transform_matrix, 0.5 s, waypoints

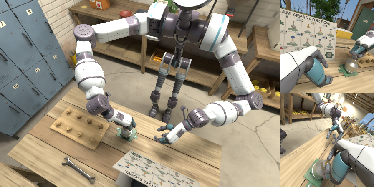R 723 -118 113, -1 0 -100, -13 99 0, 5, tips 24 41 133, 26 78 135, 9 54 93. L 679 80 93, -1 -70 -71, -100 1 0, 19, tips 21 -30 153, 22 -85 155, 9 -54 93. Base. Camera 1013 90 899, -56 -23 -79, -40 92 2
right matrix: -0.992 -0.129 -0.007 0.723 -0.129 0.992 -0.002 -0.118 0.007 -0.001 -1.000 0.113; gripper: 0.005; thumb: 0.024 0.041 0.133; index: 0.026 0.078 0.135; middle: 0.009 0.054 0.093
left matrix: -0.008 -1.000 -0.010 0.679 -0.713 0.013 -0.701 0.080 0.701 0.002 -0.713 0.093; gripper: 0.019; thumb: 0.021 -0.030 0.153; index: 0.022 -0.085 0.155; middle: 0.009 -0.054 0.093
base: 0.000 0.000 0.000

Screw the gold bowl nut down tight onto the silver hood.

right matrix: -0.920 0.391 -0.007 0.724 0.391 0.920 -0.005 -0.119 0.004 -0.007 -1.000 0.113; gripper: 0.001; thumb: 0.024 0.044 0.132; index: 0.026 0.075 0.134; middle: 0.009 0.054 0.091
